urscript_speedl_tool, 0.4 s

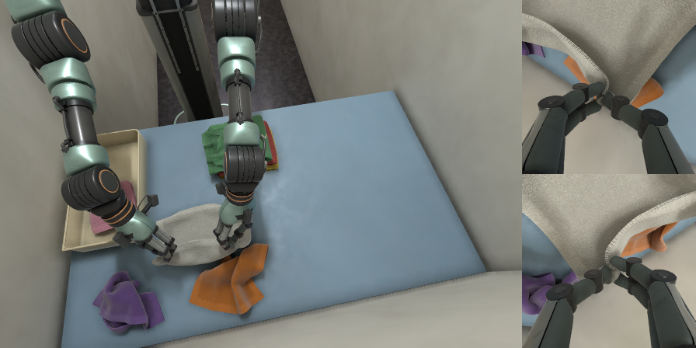R -240 633 65, 33 85 -41, 90 -41 -13, 0, tips 0 -4 144, 12 9 146, -12 11 146. L -67 634 100, -14 87 -46, 79 38 49, 0, tips 0 -1 143, 12 -13 147, -12 -16 144. Base. Camera 760, 0 92 40, 100 0 0

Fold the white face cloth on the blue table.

speedl(in_tool([0.000, 0.000, 0.000, 0.00, 0.00, 0.00]), a=5) # right
rq_move(255) # right
set_thumb([0.000, 0.000, 0.000]) # right
set_index([0.000, 0.000, 0.000]) # right
set_middle([0.000, 0.000, 0.000]) # right
speedl(in_tool([0.000, 0.000, 0.000, 0.00, 0.00, 0.00]), a=5) # left
rq_move(254) # left
set_thumb([0.000, 0.000, 0.000]) # left
set_index([0.000, 0.000, 0.000]) # left
set_middle([0.000, 0.000, 0.000]) # left
set_base([0.022, 0.000, 0.003])
